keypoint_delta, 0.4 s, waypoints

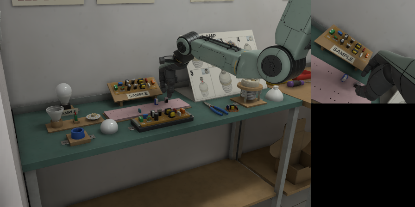R 48 413 1173, -3 100 6, -37 -7 93, 17, tips 19 31 149, 20 82 150, 8 53 90, -13 48 79. Base. Camera 472, 0 37 93, 100 -1 0

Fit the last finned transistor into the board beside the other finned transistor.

R500503501499500505502500497t500501500i500500500m500500500r500500500 B500500500
